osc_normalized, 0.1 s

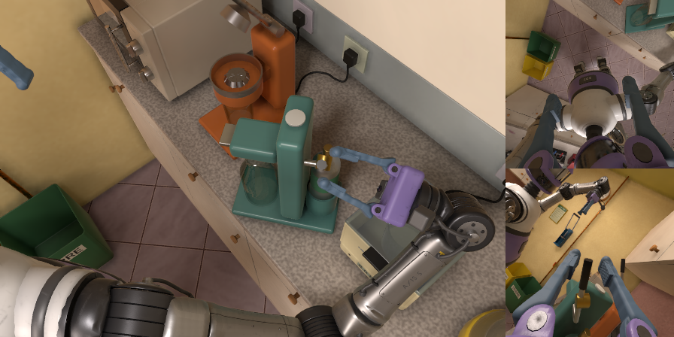R 282 -526 397, 20 94 29, 84 -32 44, 32. L 304 -52 553, 0 0 -100, 0 -100 0, 100. Camera -29 -489 945, 48 13 -87, 12 -99 -9

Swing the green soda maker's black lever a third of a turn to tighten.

[0.019, 0.021, -0.019, 0.000, 0.000, 0.000, 0.36, 0.000, 0.000, 0.000, 0.000, 0.000, 0.000, -1.00]
